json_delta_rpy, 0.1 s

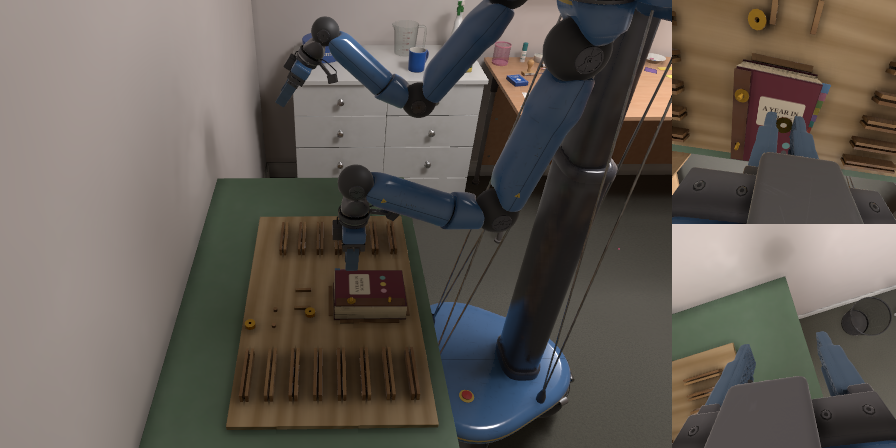R 649 -296 315, 54 -7 -84, -13 -99 0, 70. L 472 222 134, 2 -1 -100, 1 -100 1, 18. Base. Camera 525 1143 973, -1 -79 -62, -100 2 0

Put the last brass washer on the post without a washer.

{"left": {"position": {"x": -21.0, "y": 15.0, "z": -4.3}, "rotation": {"roll": -0.1, "pitch": 0.2, "yaw": 1.7}, "grip": 0.00}}
